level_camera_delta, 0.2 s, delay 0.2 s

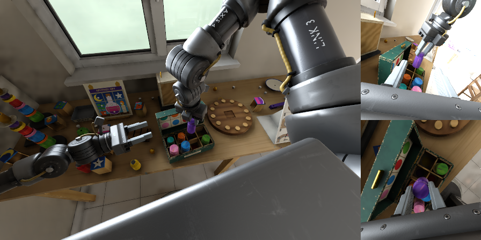R 51 463 328, 13 98 14, 88 -5 -48, 32. L -129 425 259, 90 8 42, 43 -24 -87, 58. Base. Head -20 54. Camera 659, 0 81 58, 100 0 0

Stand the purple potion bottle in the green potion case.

R504519508512493500470 L500500500 B500500500 E501500
